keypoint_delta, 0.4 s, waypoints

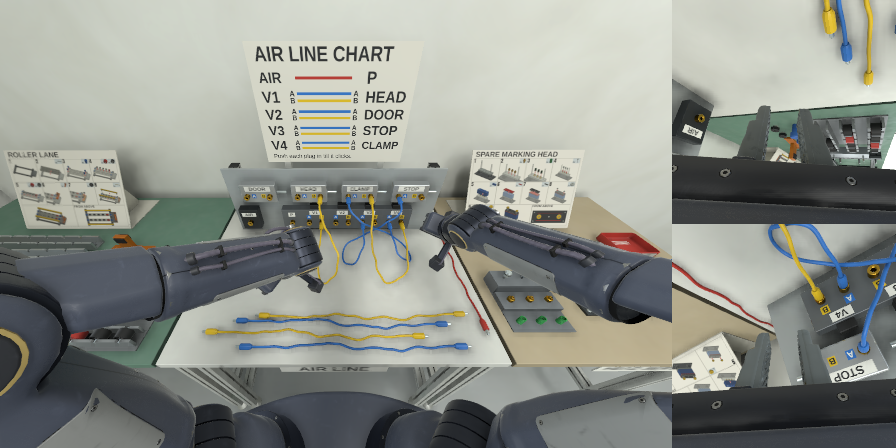R 277 444 454, 10 72 69, -90 -23 37, 25. L -182 474 330, -53 78 32, -46 6 -89, 25. Base. Camera 626, 0 67 74, 100 0 0

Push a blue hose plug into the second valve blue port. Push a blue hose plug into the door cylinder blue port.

R477505450546509458561513484 L438544482499502441471505450 B500500500
